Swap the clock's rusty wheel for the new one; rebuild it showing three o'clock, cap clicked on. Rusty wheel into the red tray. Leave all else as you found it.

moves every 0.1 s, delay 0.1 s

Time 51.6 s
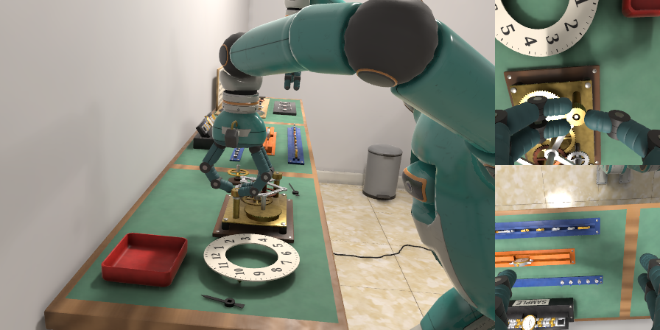C517 R531533558500600500493500400126t500425646i512574647m488574647e589503597 L499568438500600500400500510012t500515629i512487631m488486631e537500375

L500500499500441500500
L500500499500442500500t500496499m500507497e503491504
L500500499500442499500
L500500499500442499500e504489506
L500500500500442500500
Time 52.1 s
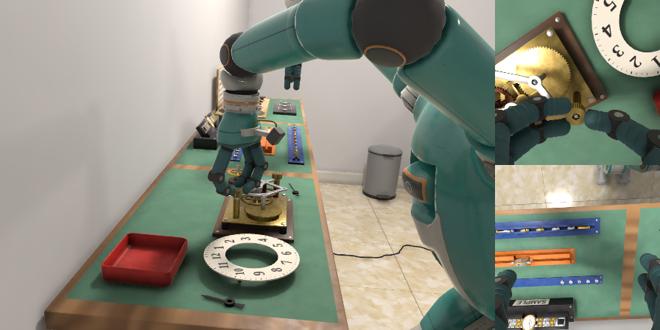C517 R531533558499600500493500400126t500425646i512574647m488574647e589503597 L499568438500600500447500415011t500515629i512487631m488486632e539494376

L500500500500442500500
L500501500500445499500e505486509
L500501500500460499500e511472521
L500501500500475500500e517463531
L499500499500484500500t500497499m500506497e515469530
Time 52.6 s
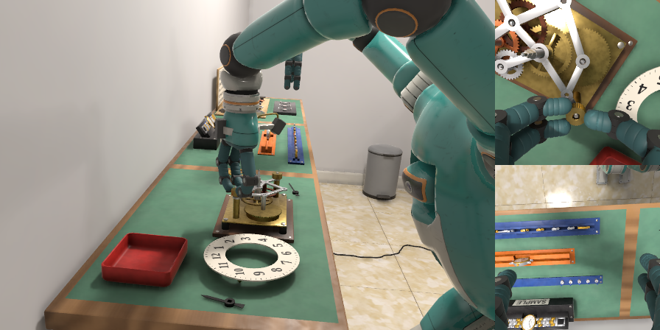C517 R531533558499600500493500400126t500425646i512574647m488574647e589503597 L500568438500600500541500409011t500515629i512487631m488486631e542485382

L499500499500492500500t500498499m500505497
hold
Lt500497499
Li500505497m500506497
Lt500498499i500503498m500504498
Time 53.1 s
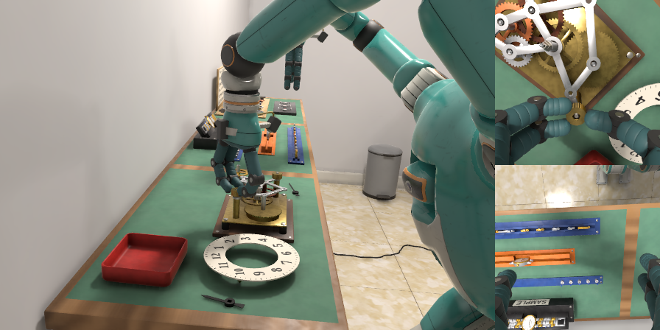C517 R531533558500600500493500400126t500425646i512574647m488574647e589503597 L500568438500600500555500416012t500515629i512487631m488487631e546477390

L499500499500503500500t500499500i500501500m500501500
L499500499500509500500t500501500i500499500m500499500e496507492
L499501499500519500500t500503500i500497500m500497500e491517482
L500501500500531500500t500504500i500496500m500496500e487527475
L500501500500543500500i500497500e485535472
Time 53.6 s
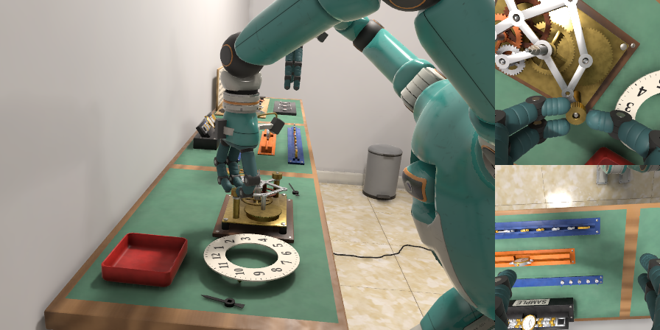C517 R531533558499600500493500400126t500425646i512574647m488574647e589503597 L499568438500600500536500407015t500517629i512485631m488485631e544480386

L499500499500551500500t500501500i500498500m500497500e487531478
L499499499500554501500m500498499
L499499501500555501500m500499499
L500501501500555500500
L500501501500554500500
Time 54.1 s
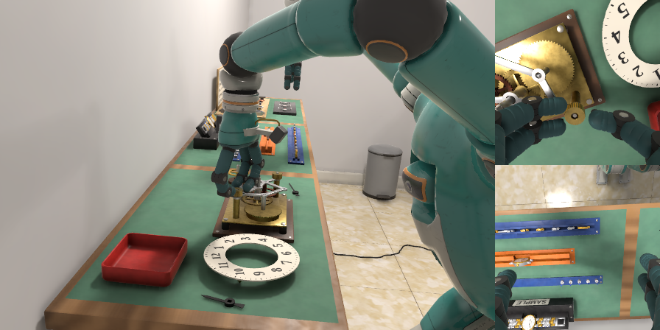C517 R531533558499600500493500400126t500425646i512574647m488574647e589503597 L499568438500600500442500418020t500519629i512482631m488482631e539494377

L500500501500554500500
L500500501500555500500e498506498
L499500500500554501500
L500500501500554501500
L501500501500555500500
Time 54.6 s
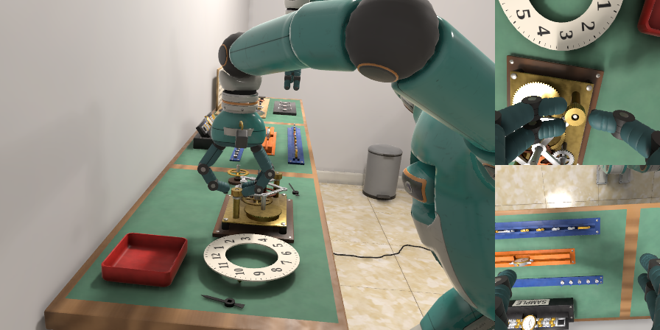C517 R531533558500600500493500400126t500425646i512574647m488574647e589503597 L499568438500600500400500508020t500519629i512482631m488482631e537499375

L500500500500555500500e497506499
L500500500500554501500
L501500501500555501500
L501501500500555500500e498506499
L500500500500555500500
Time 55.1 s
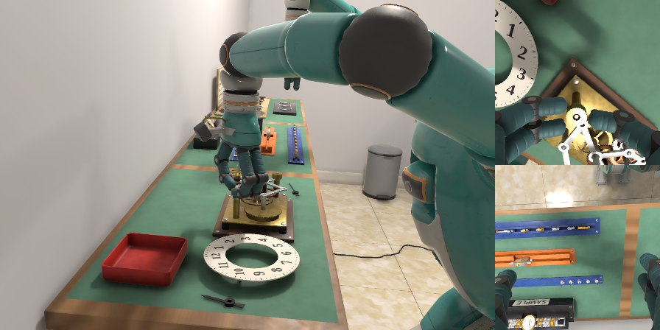C517 R531533558500600500493500400126t500425646i512574647m488574647e589503597 L499568438500600500457500590020t500519629i512482631m488482631e535503373

L501500500500554501500
L501500500500554501500
L501500500500555500500e498506499
L501500500500555500500
L501500500500555500500
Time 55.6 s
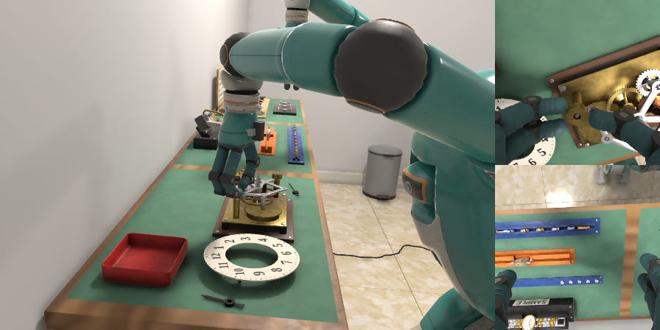C517 R531533558500600500493500400126t500425646i512574647m488574647e589503597 L500568438500600500556500583020t500519629i512482631m488482631e534507372

L500501499500555501500e499504499
L500500499500554501500
L500499499500554500500
L500500499500555500500
L500501500500555500500e499504499
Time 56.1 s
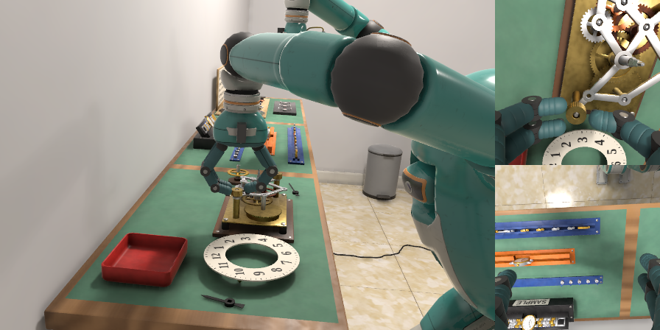C517 R531533558499600500493500400126t500425646i512574647m488574647e589503597 L500568438500600500600500494020t500519629i512482631m488482631e534510372

L500500500500554501500
L500500500500550501500
L500501499500537500500
L500500500500522500500
L500500500500510500500
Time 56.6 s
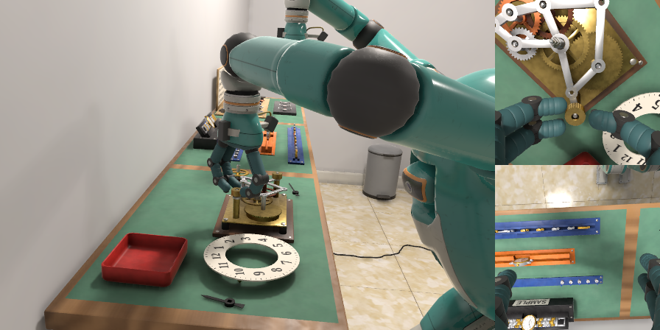C517 R531533558500600500493500400126t500425646i512574647m488574647e589503597 L500568438500600500561500421020t500519629i512482631m488482631e533513371

hold
hold
L500500500500498500500t500497500i500503499m500503500
L500500500500497500500t500495500i500506499m500505500
L500500500500495500500m500505500
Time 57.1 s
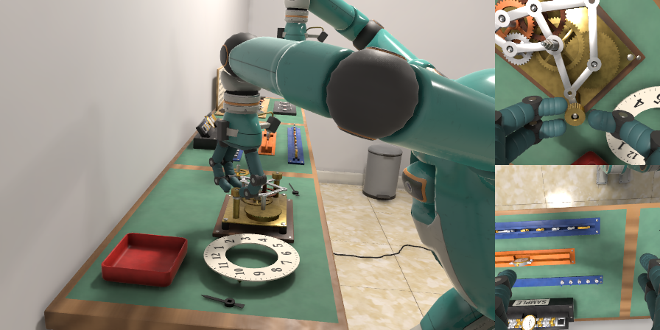C517 R531533558500600500493500400126t500425646i512574647m488574647e589503597 L500568438500600500558500419017t500518629i512483631m488483631e533514371

L500500500500491500500t500496500i500505500m500505500
L500500500500481500500t500501500i500501500m500501500e501495501
L500500500500471500500t500499499i500502499m500502499
L500500500500458499500t500497497i500503498m500503498
L500500500500447499500t500496497e502493501
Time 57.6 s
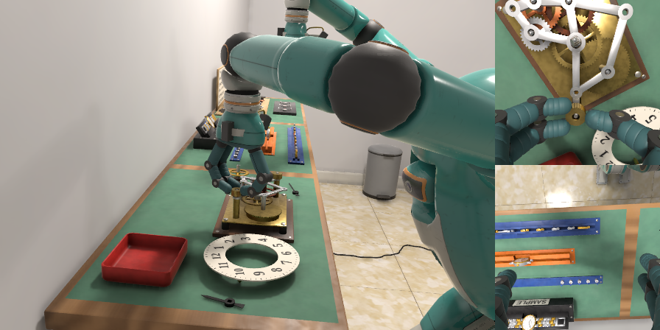C517 R531533558499600500493500400126t500425646i512574647m488574647e589503597 L500568438500600500583500445012t500516630i512486631m488486631e533512371

L500500500500442500500i500503498m500504498
L500500500500442500500t500495498i500505498m500505498
L500500500500442499500e501493503
L500500500500442499500
L500500500500441500500
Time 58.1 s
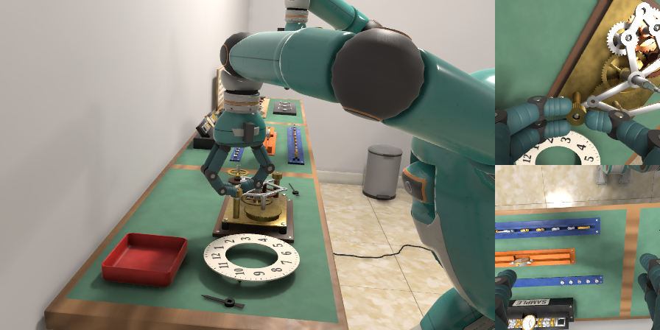C517 R531533558500600500493500400126t500425646i512574647m488574647e589503597 L500568438500600500588500548011t500515629i512487631m488486631e534509372

L500500500500442500500e502493502
L500500500500442499500
L499500500500442499500
L499500500500442500500e502491503
L499500500500442500500
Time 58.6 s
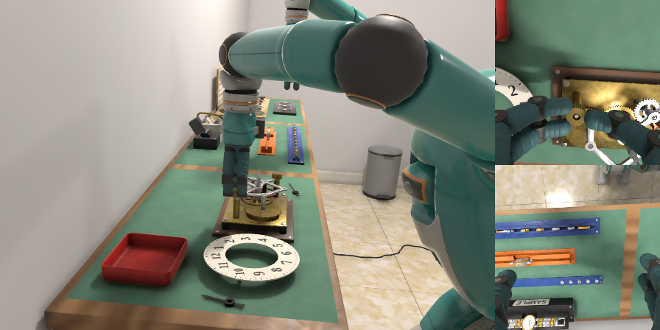C517 R531533558500600500493500400126t500425646i512574647m488574647e589503597 L499568438500600500496500600011t500515629i512487631m488486631e535506373

L499500500500442500500
L499500499500441500500e503492502
L499500499500442500500
L499500499500442500500
L499500499501441499500e503491503
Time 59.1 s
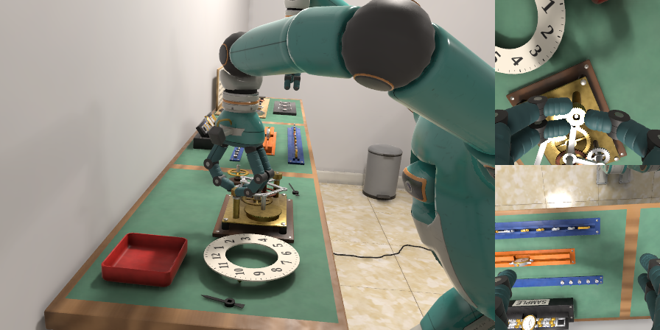C517 R531533558500600500493500400126t500425646i512574647m488574647e589503597 L499568438500600500409500542011t500515629i512487631m488486631e536501374

L499500499501442500500
L500500499500442500500
L500500499500442499500
L500500499500441499500e504490505
L500500499500441500500
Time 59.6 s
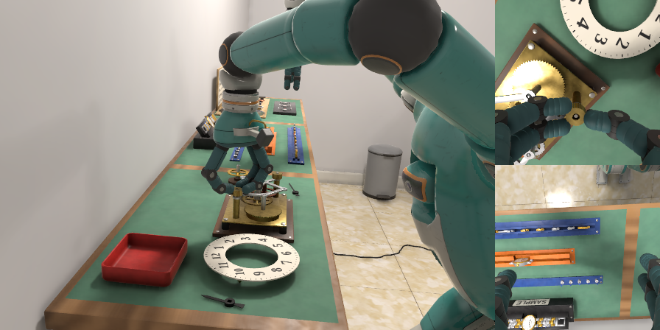C517 R531533558500600500493500400126t500425646i512574647m488574647e589503597 L499568438500600500422500438011t500515629i512487631m488486631e538497375

L500500500500442500500
L500500500500442500500e504489506
L500500500500442500500t500497499i500505497m500506497
L500500500500445499500e505485509
L500501500500459499500e511472520
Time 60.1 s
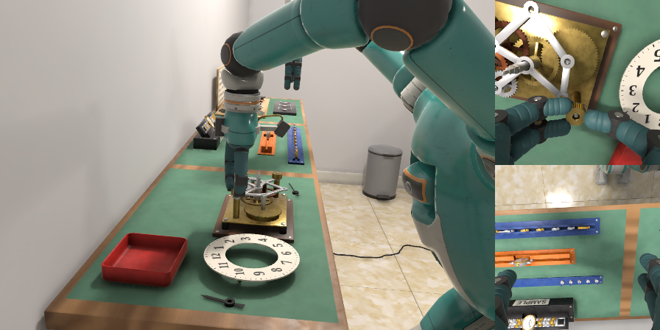C517 R531533558499600500493500400126t500425646i512574647m488574647e589503597 L500568438500600500520500402011t500515629i512487631m488486631e540491378

L500501500500475500500e517462532
L500500499500484501500t500498499i500503498m500504498e516469530
L499500499
L499500499500498500500
Lt500497499i500504498
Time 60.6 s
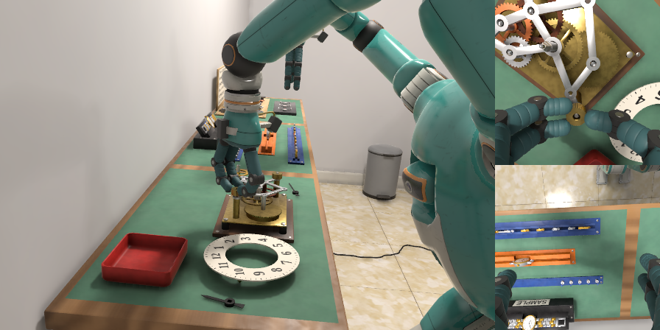C517 R531533558500600500493500400126t500425646i512574647m488574647e589503597 L500568438500600500554500416011t500515629i512487631m488487631e546477390

Lm500504497
L499500499500501500500t500498499i500503498m500503498
L499500499500503500500t500499500i500501500m500501500
L499500499500508500500t500501500i500499500m500499500e496507493
L499500499500518500500t500503500i500497500m500497500e491516483
L500501500500530500500t500504500i500496500m500496500e487526475
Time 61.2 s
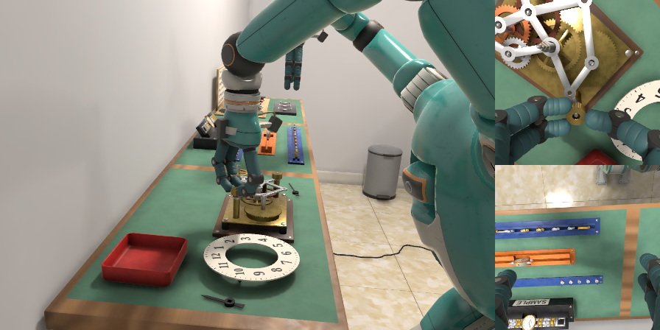C517 R531533558499600500493500400126t500425646i512574647m488574647e589503597 L500568438500600500550500413012t500516629i512486631m488486631e546478389

L500501500500542500500e484535473
L499500499500549500500t500501500m500497500e487531479
L499499499500552500500
L499500501500553501500i500499499
L499500501500553501500
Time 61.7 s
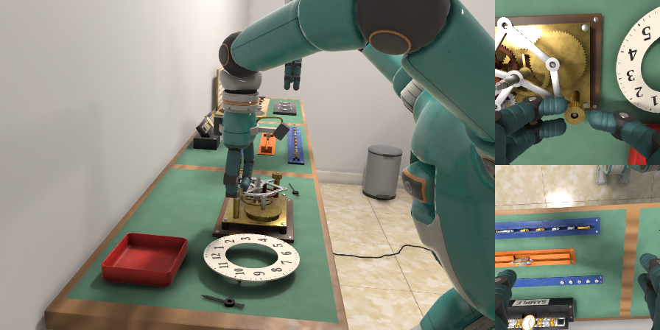C517 R531533558500600500493500400126t500425646i512574647m488574647e589503597 L499568438500600500474500404020t500519629i512483631m488482631e540492377

L500500500500553500500
L500500500500553500500
L500501501500553500500e497506499
L500500501500552501500
L500500501500552501500m500501499
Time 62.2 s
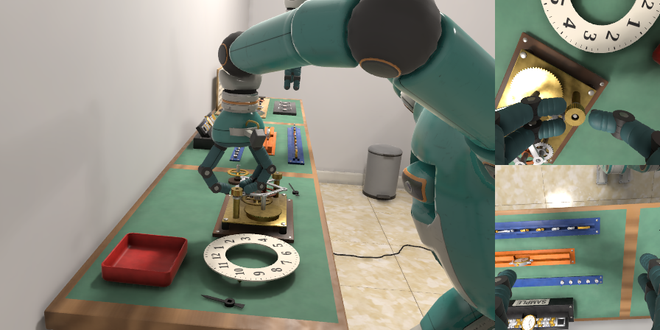C517 R531533558500600500493500400126t500425646i512574647m488574647e589503597 L499568438500600500404500472020t500519629i512482630m488481631e537497375

L500500501500553500500
L500500501500553500500e497507499
L500500501500553501500
L501500500500553501500
L501500500500553500500e498505499
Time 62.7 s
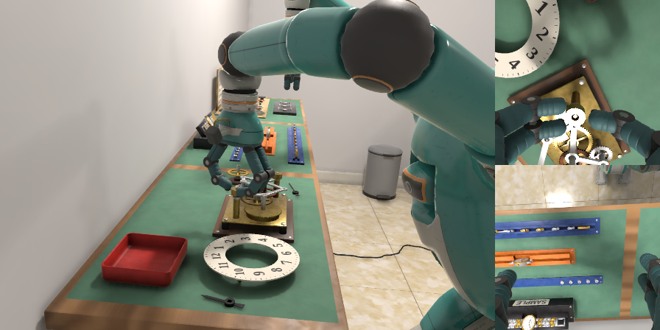C517 R531533558500600500493500400126t500425646i512574647m488574647e589503597 L499568438500600500424500565020t500519629i512482630m488482630e536502374

L501501500500549500500
L501500501500536501500
L500500500500521500500
L500500500500510500500
hold
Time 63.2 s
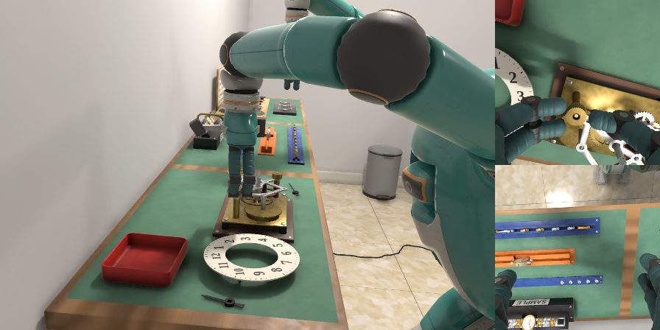C517 R531533558500600500493500400126t500425646i512574647m488574647e589503597 L499567438500600500489500599020t500519629i512482630m488482630e535505373

hold
L500500500500498500500t500498500i500502500m500502500
L500500500500497500500t500495500i500505500m500505500
L500500500500495500500
L500500500500492500500t500496500i500505500m500505500
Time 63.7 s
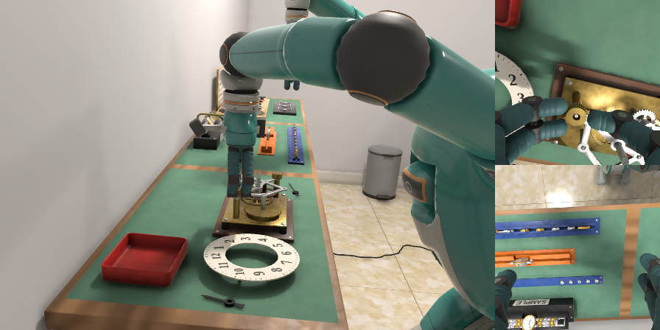C517 R531533558500600500493500400126t500425646i512574647m488574647e589503597 L499568438500600500490500599016t500517629i512484630m488484630e535505373

L500500500500484500500t500502500i500505500m500505500
L499500499500474500500t500501500i500501500m500501500e502494502
L499500500500462499500t500498498i500501499m500501499
L499500500500452499500t500495497i500501498m500502498
L499500500500449500500t500496498
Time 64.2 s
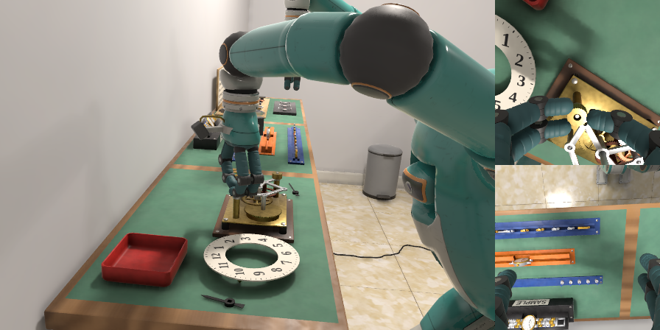C517 R531533558500600500493500400126t500425646i512574647m488574647e589503597 L499567438500600500451500587013t500517630i512487631m488486631e536503374

L500500500500448500500i500502499e503490503
L500500500500448500500m500504498
L500500500500448500500m500505498
L500500499500448499500t500497499i500503499
L500500499500448499500m500505497e502493504
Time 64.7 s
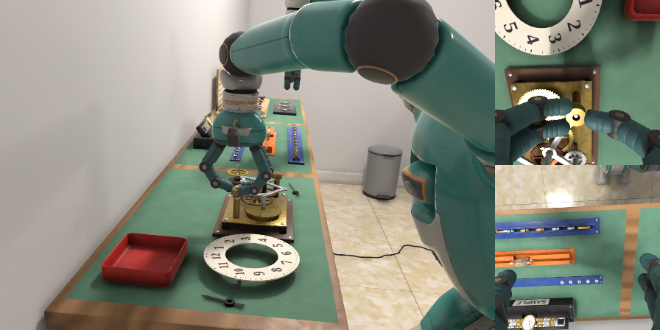C517 R531533558500600500493500400126t500425646i512574647m488574647e589503597 L499568438500600500400500507012t500515629i512487630m488486631e537499375

L500500500500447500500t500496499i500504499m500506497
L500500500500447500500
L499500499500448500500e504490504
L499500499500448499500
L499500500500448500500
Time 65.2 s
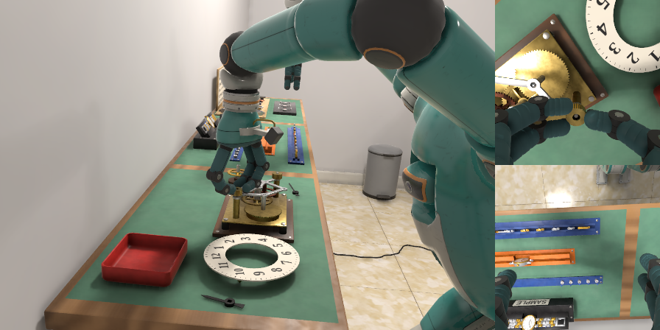C517 R531533558500600500493500400126t500425646i512574647m488574647e589503597 L499567438500600500440500420011t500515629i512488631m488486631e539494376

L499500500500448500500
L500500499500448500500e504489506
L500500500500450500500e508481512
L500500500500462499500t500496498i500504498m500507496e514468524
L500500500500476500500e518462534
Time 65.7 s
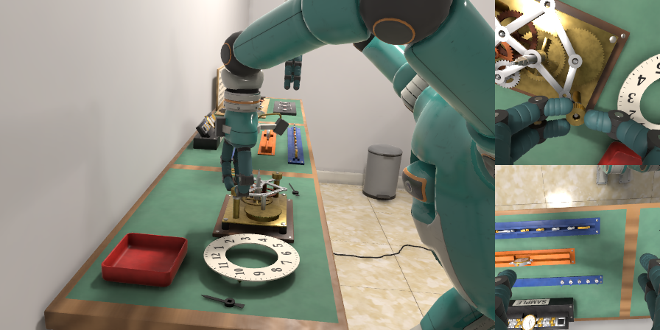C517 R531533558500600500493500400126t500425646i512574647m488574647e589503597 L500567438500600500532500405011t500515629i512488631m488486631e541488380

L499500499500487501500e514473526
L499499499500495500500t500497499m500506497
L499500499i500503499
L499500499500500500500i500503498
Lt500496498i500504498m500507496
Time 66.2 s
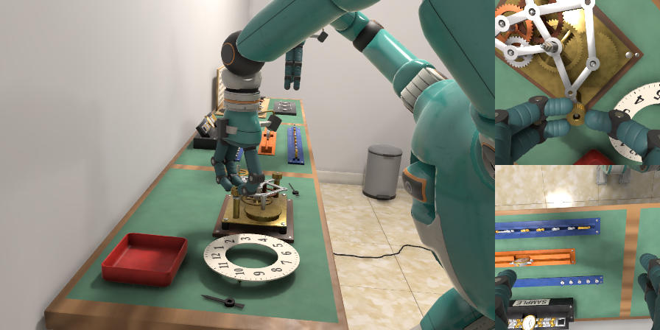C517 R531533558500600500493500400126t500425646i512574647m488574647e589503597 L500567438500600500554500416011t500515629i512488631m488486631e547477390

L499498499
L499495499
L499492499
L499489499
L497490499500506500500e498505491
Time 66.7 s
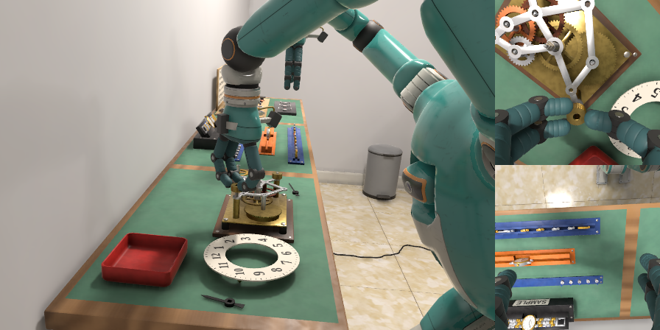C517 R531533558500600500493500400126t500425646i512574647m488574647e589503597 L499565438500600500555500416011t500515629i512488631m488486631e547476390

L496493499500515500500i500503498e492514484
L492497498500525500500t500496499e486524480
L488499498500534500500e482532479
L486501496500539500500e483532483
L486501496500542500500t500495498i500504498e488523491
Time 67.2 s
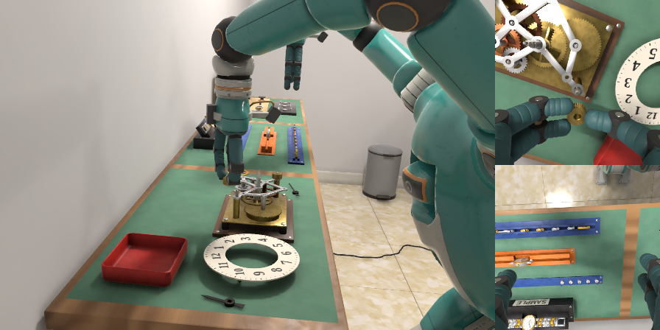C517 R531533558499600500493500400126t500425646i512574647m488574647e589503597 L495562437500600500514500401011t500516630i512488631m488486631e542486382

L486502497500543501500
L486503498500543501500
L486505497499543501500
L485506497500543501500
L485507496500543500500
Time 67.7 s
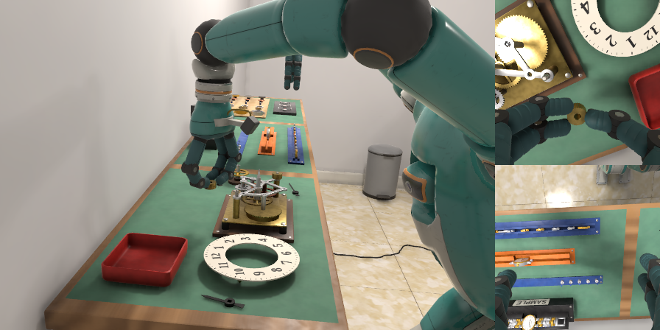C517 R531533558499600500493500400126t500425646i512574647m488574647e589503597 L487564435499600500438500422011t500516630i512488631m488486631e536496379

L486507496500544500500e493510503
L486508497500543501500
L486510497500543501500
L486513497500544501500
L485515497500543501500
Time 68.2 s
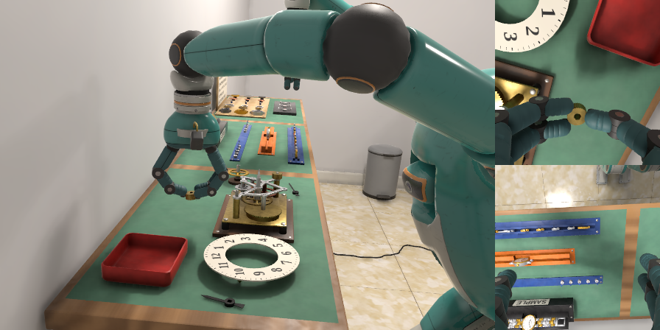C517 R531533558499600500493500400126t500425646i512574647m488574647e589503597 L479569433500600501400500493011t500516630i512488631m488486631e532503380

L487517497500539501500
L489520497500535500500
L491522498500527500500e494511505
L494523499500517501500
L497520499500509501500
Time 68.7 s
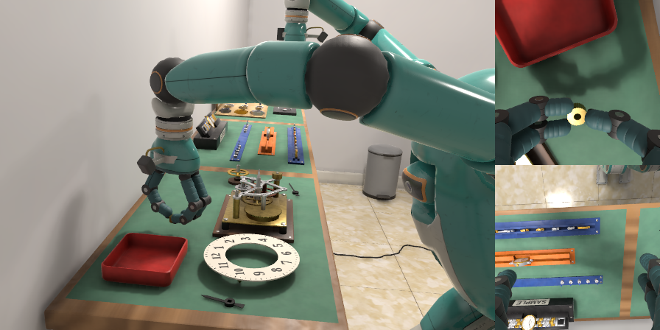C517 R531533558500600500493500400126t500425646i512574647m488574647e589503597 L473579432500600501415500553011t500516630i512488631m488486631e528511382

L500516500
L500510500
hold
hold
Li500503499
Lt500498500i500501500m500503499
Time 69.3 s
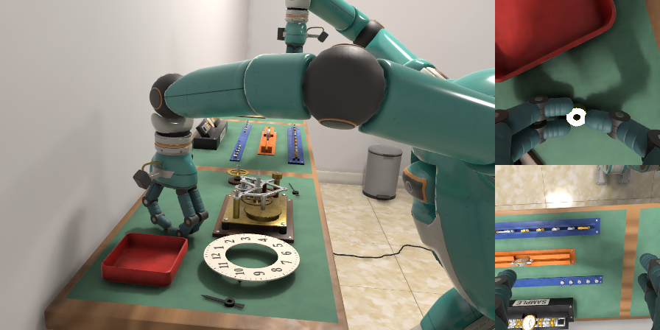C517 R531533558499600500493500400126t500425646i512574647m488574647e589503597 L472584432499600501418499558011t500515629i512488630m488486631e527514382

Lt500501500i500499500m500500501
Lt500502500i500498500m500498500
Lt500504500i500497500m500497500
Lt500504500i500496500m500496499
Lt500505500i500493500m500494500
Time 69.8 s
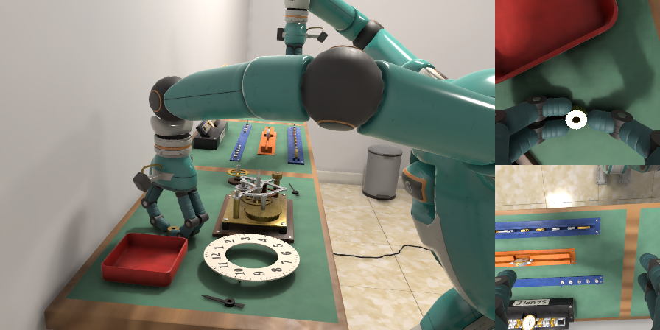C517 R531533558500600500493500400126t500425646i512574647m488574647e589503597 L472585432500600501418499558016t500518629i512486630m488484630e527514382

Lt500502500i500492500
Lm500498500
Li500495500m500499500
Li500497501
L500496500
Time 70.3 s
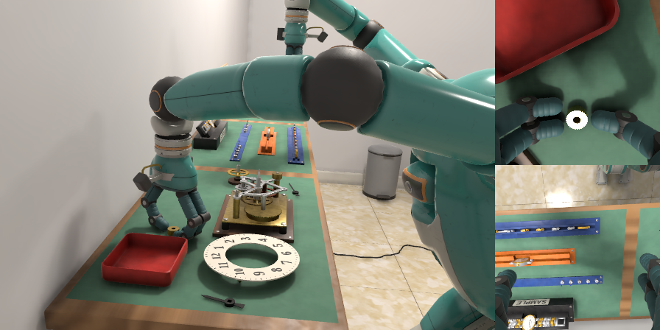C517 R531533558500600500493500400126t500425646i512574647m488574647e589503597 L473585432500600501418499557025t500521629i512478630m488480630e527514382

L500490500i500500501
L502481502500505500500i500502500
L505475504500511500500i500503500
L510474507500521500500
L514475511500531500500
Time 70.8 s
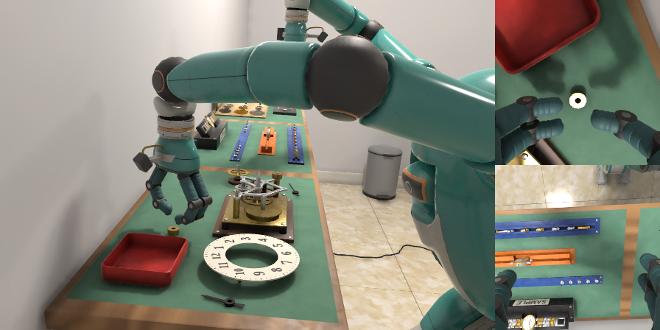C517 R531533558500600500493500400126t500425646i512574647m488574647e589503597 L474576433500600501426499567025t500521629i512479631m488480630e528511382

L517479513500538500500
L519480514500542500500
L520483514499543500500e503491501
L520485515500544500500e502492502
L520488515500544500500e502496500
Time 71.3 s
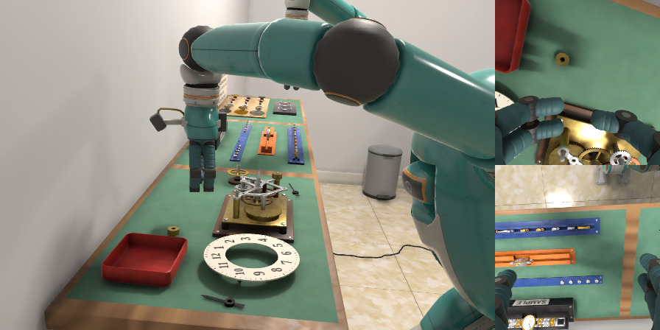C517 R531533558499600500493500400126t500425646i512574647m488574647e589503597 L484565440500600500492500600024t500521629i512480631m488480630e530506381

L520489515500545500500e501498501
L520490515500544500500e500498502
L521491515500544500500e500498502
L521492514500544500500e499499503
L520493514500544500500e499499504
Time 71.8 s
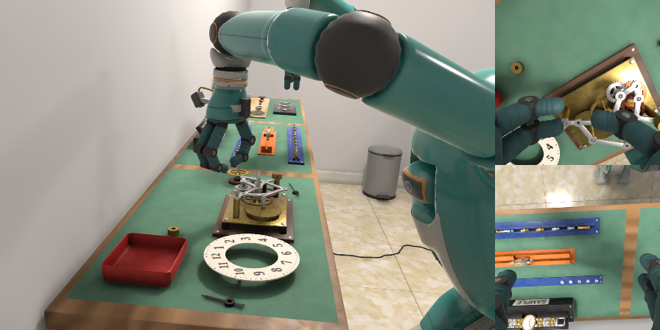C517 R531533558500600500493500400126t500425646i512574647m488574647e589503597 L496560448500600500570500571024t500521629i512480631m488480630e531505382

L520494515500544500500
L520496515500544500500
L520497514500544500500
L520499514500544500500
L520500515500544500500e497501508
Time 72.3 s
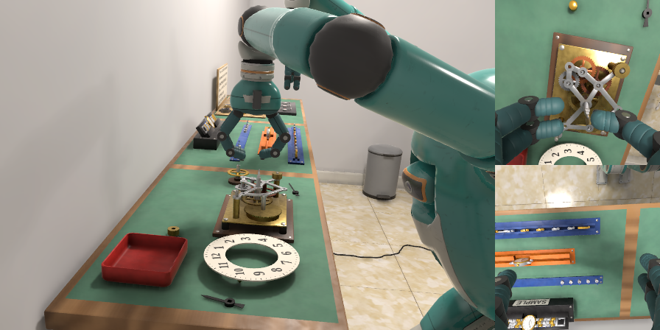C517 R531533558500600500493500400126t500425646i512574647m488574647e589503597 L507557456499600500600501495024t500521629i512480631m488480630e529505385

L520502515500544500500e496503509
L519506514500541499500e495506508
L517510512501538499500e495508507
L513514510501529500500
L510519507500520500500
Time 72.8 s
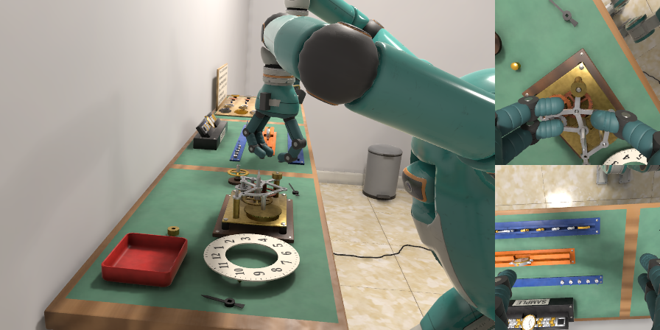C517 R531533558500600500493500400126t500425646i512574647m488574647e589503597 L517560464500600500568500427024t500521629i512480631m488480630e527508389

L505518503500511500500
L501515501
L500511500
L500508500500500500500
hold
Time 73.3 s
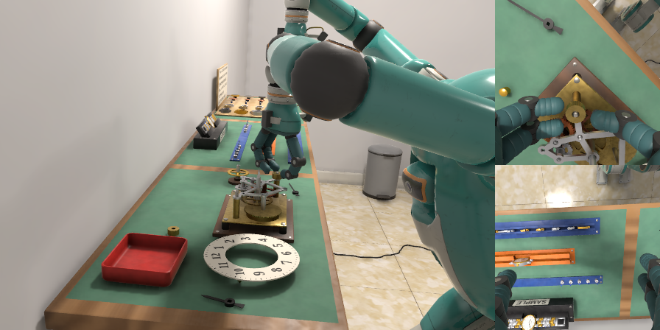C517 R531533558500600500493500400126t500425646i512574647m488574647e589503597 L519568465500600500557500418024t500521629i512480631m488480630e525513391

L500501500
L500500500
hold
Lt500499500i500502500m500501500
Lt500496500i500505500m500505500
Li500505500
Lt500496500i500505500m500505500
Lt500497500i500505500m500505500
